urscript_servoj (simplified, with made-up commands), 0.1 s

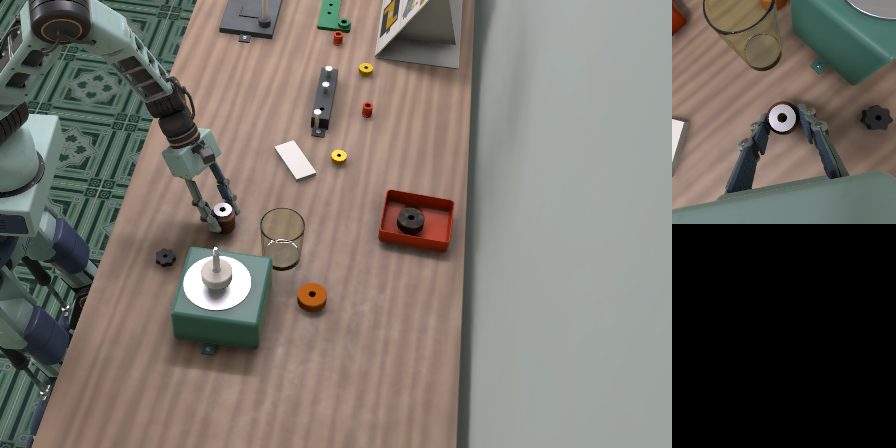R joints 23 29 41 137 -95 39 -47, 455 1 931, 40 -27 -88, -57 -82 0, 48. Torso joints 400. Base. Camera 617 -1240 2388, 4 65 -76, 100 2 7
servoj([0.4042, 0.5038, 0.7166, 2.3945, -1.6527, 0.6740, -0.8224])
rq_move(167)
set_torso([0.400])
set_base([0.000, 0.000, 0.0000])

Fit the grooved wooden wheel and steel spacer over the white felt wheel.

servoj([0.4440, 0.4053, 0.7499, 2.3843, -1.4815, 0.6435, -0.9658])
rq_move(184)
set_base([0.000, 0.000, 0.0002])
